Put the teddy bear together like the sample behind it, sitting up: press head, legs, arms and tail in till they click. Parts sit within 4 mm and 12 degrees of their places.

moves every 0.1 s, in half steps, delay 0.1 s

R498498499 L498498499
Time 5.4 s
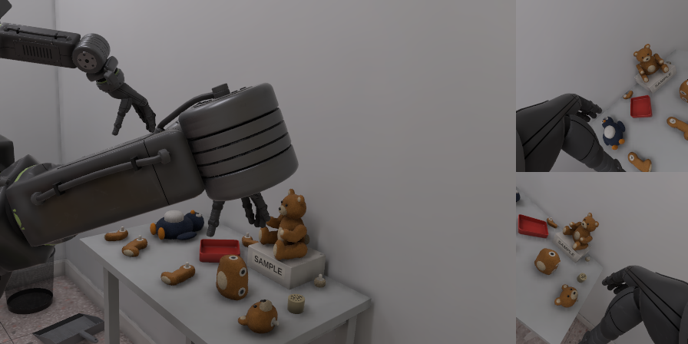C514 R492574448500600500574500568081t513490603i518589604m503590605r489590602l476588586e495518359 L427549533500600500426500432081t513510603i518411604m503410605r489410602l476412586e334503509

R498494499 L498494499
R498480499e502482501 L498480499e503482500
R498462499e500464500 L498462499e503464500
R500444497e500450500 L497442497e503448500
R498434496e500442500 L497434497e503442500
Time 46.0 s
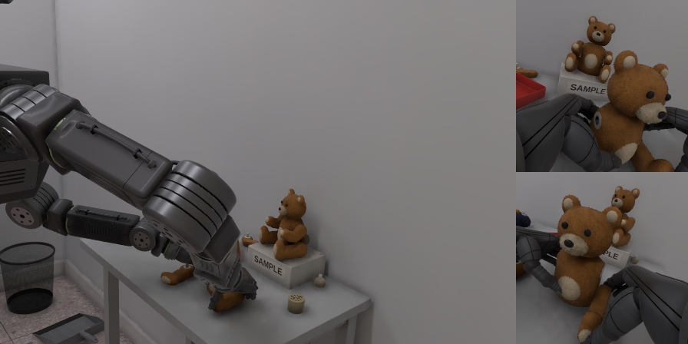C514 R490630486475589539573491567081t508494604i514588604m500588605r489582602l477582589e479547395 L484627502558550436426500432055t512493604i518426605m503425605r489430602l477429592e367596524

R503502497 L495504496t504456485i499525497e501496511
R506502492 L494504501t504457486
R508502494 L492504501
Rt503546496i498475503m504482500 Lt502459487i500524497r500506499
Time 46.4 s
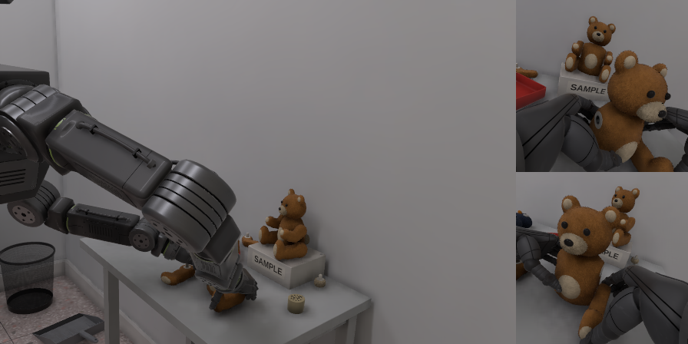C514 R490630486473588539572491568078t510497605i519587605m499588605r489582602l477582589e479547394 L484627502558550436426500433054t514491604i518425605m503424605r489430602l477429592e367596526

R504500495 Lt501461489i499523498m501512499
L494502501t501463490i499523498r500505500
Lt500465490i499522498
Ri495473503m503485500 Lt499467491i499521498m500511499
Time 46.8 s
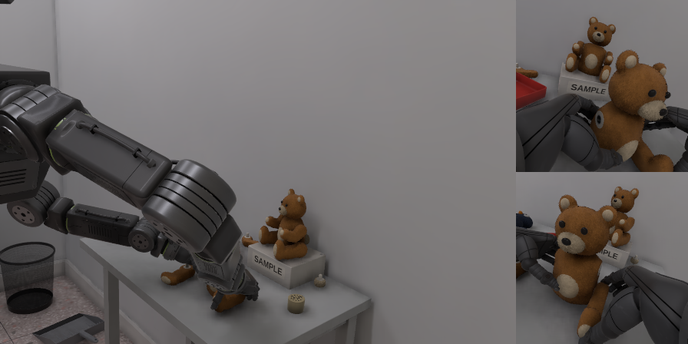C514 R491630485473588539572491569077t511498605i521588605m501587605r489582602l477582589e479547394 L483627502559550436426501433054t515491605i518424605m503424605r489430602l477429592e367596526

Lt498468492i500520499
Rt501533499i496478504m502489500 Lt498476496i500515500m500508500r500503500
Rt500511501i498493502m501496500 Lt499492499i500505500m500503500r500501500
Rt500499500i500500499m500501500r500501500 L494502501t500501500i499500500m500499500r500499500
Rt500499500i500501499m500502500r500502500l500501499 Lt500501500i500499500m500499500r500499500l500498500
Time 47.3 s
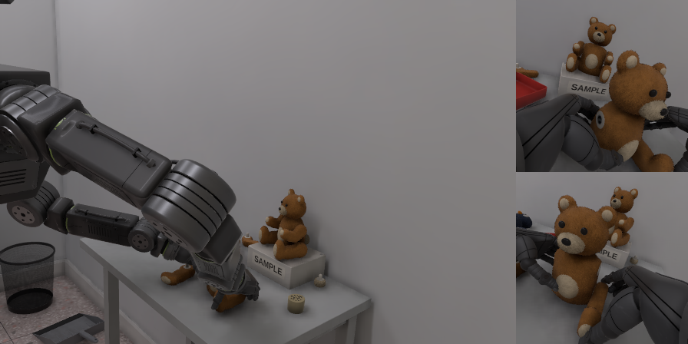C514 R491630485473588539572491569078t511498605i521590604m500585605r489582602l477582589e479547394 L483627502559550436426501433056t515492605i518423605m503424605r489430602l477429592e367596526

R500500497t500499500i500501499m500503500r500503500l500502499 Lt500501500i500498500m500498500r500498500l500499500
Rt500499500i499502499m500503500r500503500l500503499 Lt500502500i500498500m500498500r500497500l500497500
Rt501495498i499505497m500507498r500507500l500506497 Lt500505499i500495500m500495500r500494500l500497500
Rt501486494i498510494m501510495r500514495l500510493 Lt499513499i499493500m500490500r500490500l500492497
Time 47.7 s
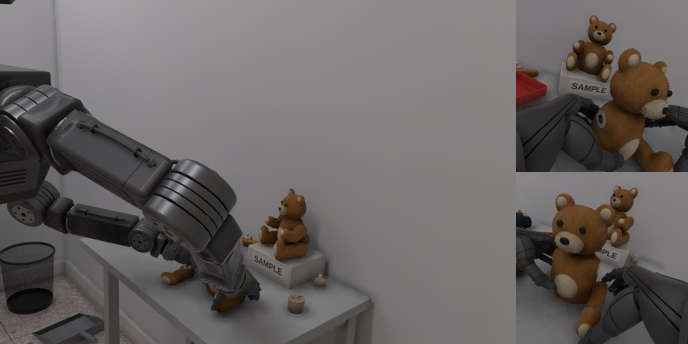C514 R492630485473588539572491569081t511495605i521593602m500589605r489585602l477585587e479546394 L483628502558550436426500433061t515494605i518421605m503421605r489427602l476426592e366596527

Rt501487494i498508495m502509495 Lt498515499i500487497m500486498r500486500l500489495
Ri498503498m502505497 Li500491497m500490498
R497498500i498498501m502502499l499505496 Li500496499m500496500l500492496
Rl499505496 L497498500t499500500i500501501m500501501
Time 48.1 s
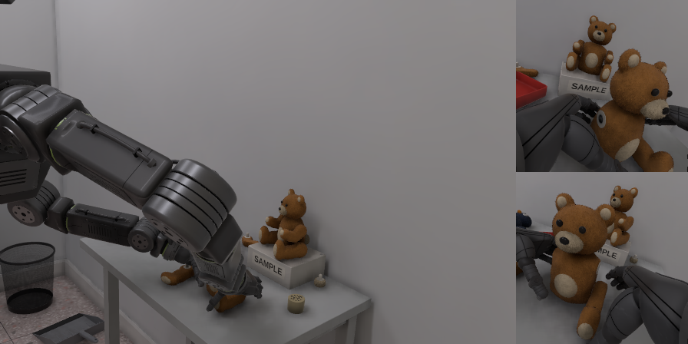C514 R492630485473588539572491569081t512482599i519600597m502599600r489598597l477592583e479546394 L483628502558550436426500433081t513509604i518408603m503408604r489413602l477418589e366596527

Rl499503498 Li500504502m500504501
Rl499503498 Li500505502m500505501
L496498502i500503501l499498499
R498496499t501499500l500501499
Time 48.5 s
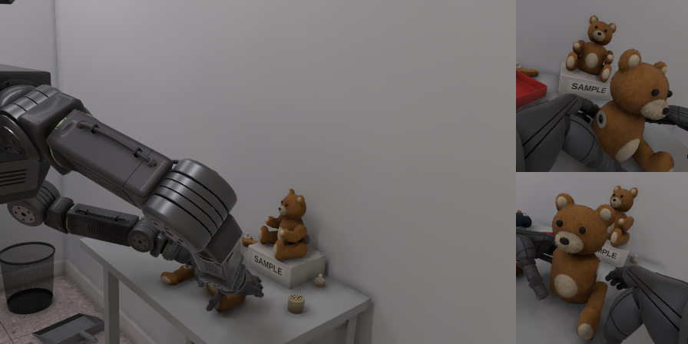C514 R492630485473588539572491569081t512481599i518598599m503599600r489599597l476596580e479546394 L483627502558550436426500433081t513509604i518412605m503412605r489412602l477415587e366596527

hold
L497496500
R498496499 L496496502
R499488494 L491492508
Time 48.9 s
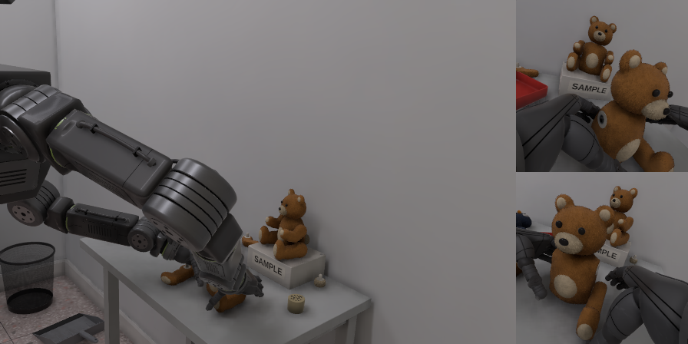C514 R492630485473588539572491569081t513480599i518598599m503599600r489599597l477595581e479546394 L483627503558550436426500433081t513509604i518415605m503413605r489412602l476413587e366596527

R503476490 L482486516
R507460485 L472476528498500499500
R510446482500500497500t500503502i500498502m500497502r500497502l500493505 L463466542498500496500
R511438483500498497500t500509505i500493505m500492505r500492505l500488508 L456458554494500492500
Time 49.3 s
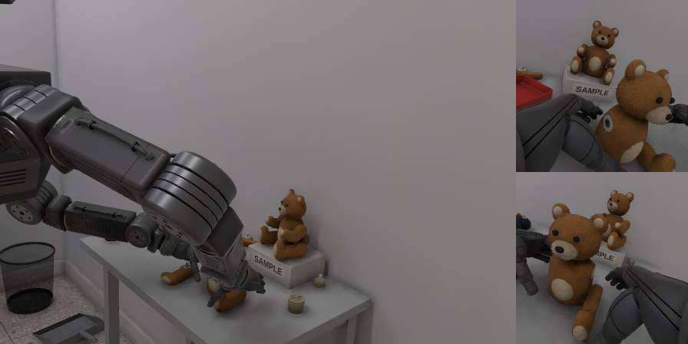C514 R493626483473588539572491569081t513481599i518598599m503599600r489599597l477594581e479544393 L480625506558550436426500433081t513509604i518415605m503413605r489412602l476413586e364596529

R510434488499496494500t500512505i500488506m500488505r500488505l500487508 L449454562489500488500t500501500i500497499m500498500r500498500l500499499
R507438495498494493500t500513504i500485505m500488503r500487503l500491505 L449452565483500483500t500507497i500491496m500493497r500493497l500494496
R502442501498492490500t500512502i500487502m500489501r500488501l500490503 L451454566480500481500t500512494i500485493m500487494r501490495l500490493
R498444509496492489500t500507500i500491500m500489500r500488500l500496502 L453454567477498478500t501512493i500489493m500488493r500488493l500490493
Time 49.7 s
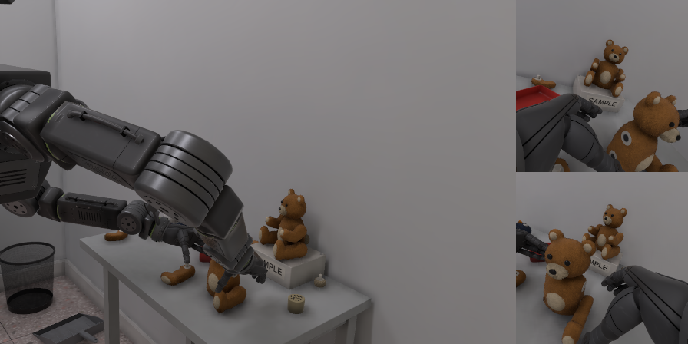C514 R495616481475589538570490570078t513494604i518584605m503586605r489585602l477579590e478536389 L473618515561542433426501433081t512513602i518411604m503408604r489408601l477411585e356595538

R497444513496490489500t500502500i500490500m500488500r500489500l500496501 L454456568475498477500i500490493r500492495
R494440516495488488500t500501500i500495500m500495500r500496500 L453456567475498477500t501503498i500495496l500496496
R492436519494486485500t500505500i500495500m500495500r500497500 L453456567474500478500t499501499i500497498
R489428522491482482500 L453456567474500478500
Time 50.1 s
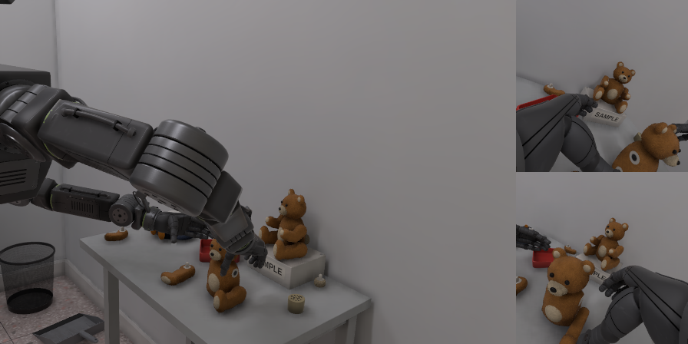C514 R495607483479592534566487574062t513499605i518574605m503574605r489574602l477571593e477533387 L466611526566525429427501432081t514522597i518399597m503398598r489398595l477404579e347591547

R488424524491480480500t500505500 L453458567474500478500t499500499
R486420527489476478500t500501500i500499500 L453458567477500478500
R483418530486472476500t500509500i500495500m500497500 L453458567477500478500
R476418535485466474500t500502500i500500501m500500501 L454460566478500479500
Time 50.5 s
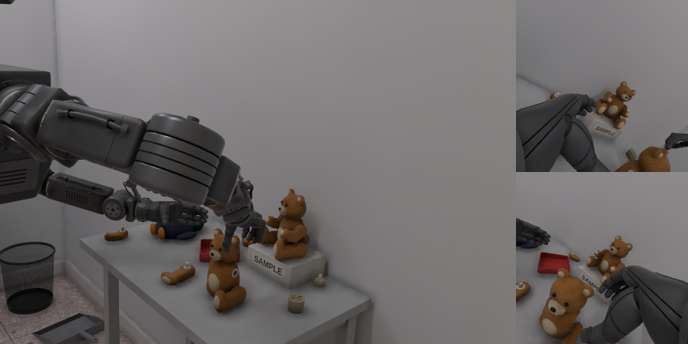C514 R494596487486595527556485582054t513504604i518571605m503572605r489573602l477570593e476530387 L459603536568508427427500432081t512522596i518399597m503398598r489398595l477403579e341585556

R471424538482460472500t500501500i500501500m500501500 L455464561478500482500
R465434539480454471500l500500499 L461470551481500485500
R460448539480448471500l499503499 L470476540486500489500e480486512
R454468540479442472500l500500499e532530549 L480482525492500491500e486494504
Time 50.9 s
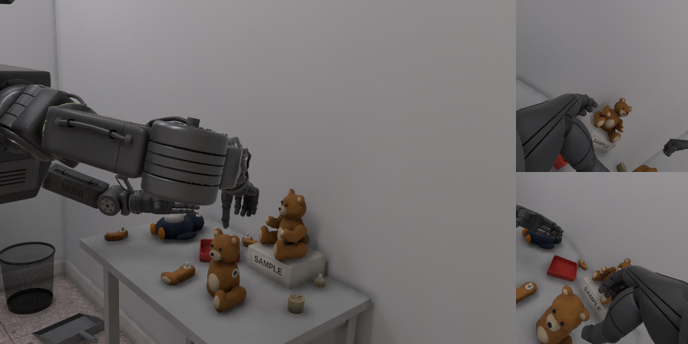C514 R490584492496599516535487593052t513507605i518571605m503572605r489572602l478569593e478531389 L453598545568493427427499432081t512522596i518399597m503398598r489398595l477403579e336578562

R447486542480436474500l499505498 L487490515e492498501
R443508541482432475500 L492494506497500497500e497500500
R439526540485430477500
R437546536488430480500
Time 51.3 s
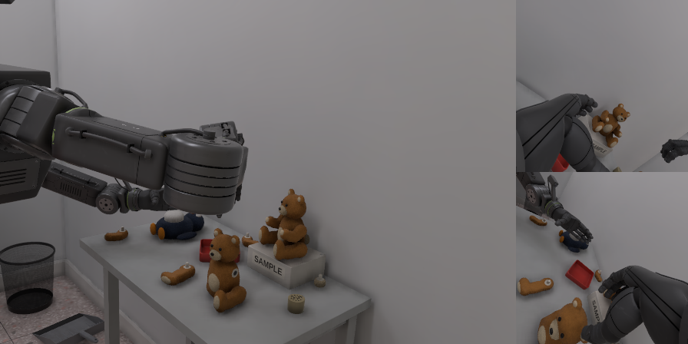C514 R482583499507600506500494600052t513507605i518571605m503572605r489572602l478570593e483536397 L451596548568489428427499432081t512522596i518399597m503398598r489398595l477403579e334578563

R435560535491430482500l500500499
R435572532494432485500
R435580529497432487500
R437586526503436490500l499505498
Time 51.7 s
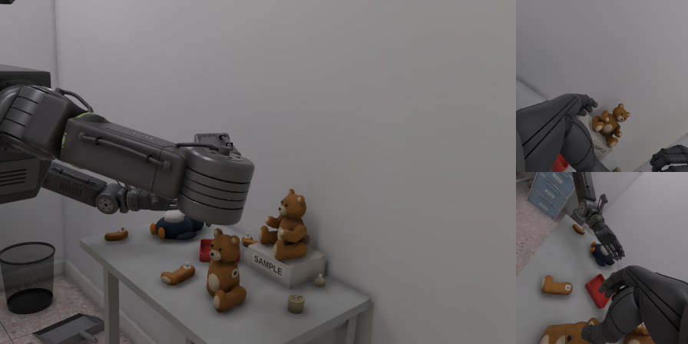C514 R473592504515599505462501593052t513507605i518571605m503572605r489572602l478568593e486543407 L451596548568489428427499432081t512522596i518399597m503398598r489398595l477403578e334578563

R438590524505438491500
R443592523508442494500
R445590520508444494500
R452584517508452496500l500500499
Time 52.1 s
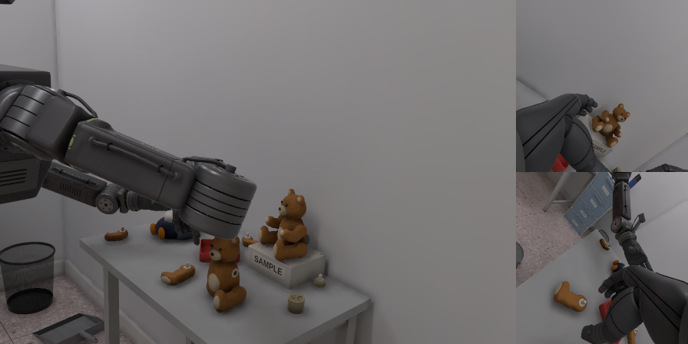C514 R464606509517598513434502575052t513507605i518571605m503572605r489572602l478570593e487551414 L451596548568489428427499432081t512522596i518399597m503398598r489398595l477402578e334578563

R459574513508460496500l499503499
R468556510507470498500
R476538507506478499500
R486522504
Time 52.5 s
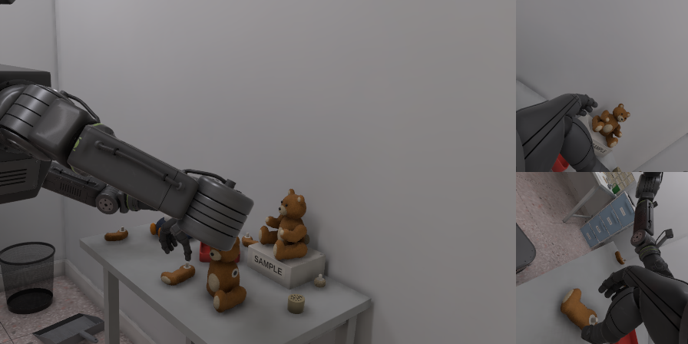C514 R458618511515597520419500559052t513507605i518571605m503572605r489572602l478570593e486558420 L451596548568489428427499432081t512522596i518399597m503398598r489398595l477402578e334578563

hold
Rl500500499
R498500499l499504499
hold
